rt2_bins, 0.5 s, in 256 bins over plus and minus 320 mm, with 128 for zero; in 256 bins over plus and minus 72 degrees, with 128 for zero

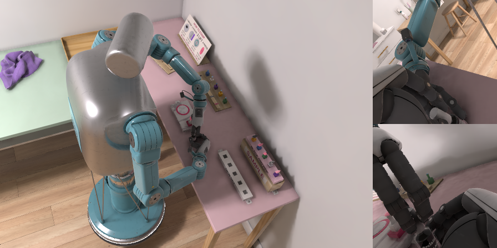R 370 -40 817, -13 92 -38, 99 14 0, 20, tips 16 28 124, 24 62 126, 7 63 125. L 370 -33 862, -2 -6 -100, 36 93 -6, 6, tips 14 -37 124, 25 -58 125, 6 -58 124. Base. Camera -157 -846 2213, 30 51 -80, 91 -40 9

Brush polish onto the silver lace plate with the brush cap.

0 128 128 128 128 128 128 242 128 128 128 128 128 128 128 128 128 127 128 128 128 128 206 255 128 128 128 128 128 128 128 128 128 128 128 128
